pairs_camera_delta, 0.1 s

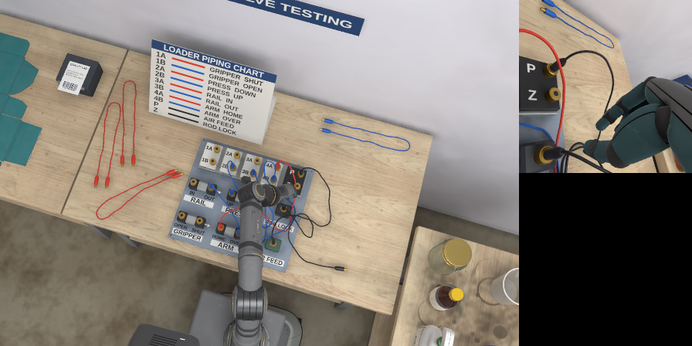R 83 81 1870, 8 40 91, 90 -42 10, 7, tips 13 26 104, 13 53 105, 6 37 62. Base. Camera 1957, 2 -29 -96

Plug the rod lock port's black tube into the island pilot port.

position x=+11 y=+15 z=-6 rotation rx=-14.2 ry=-0.8 rz=-14.6 grip=-1 thumb thumb_x=+0 thumb_y=+0 thumb_z=+0 index index_x=+0 index_y=+0 index_z=+0 middle middle_x=+0 middle_y=+0 middle_z=+0 | base forward=+0 left=+0 turn_left=+0.0
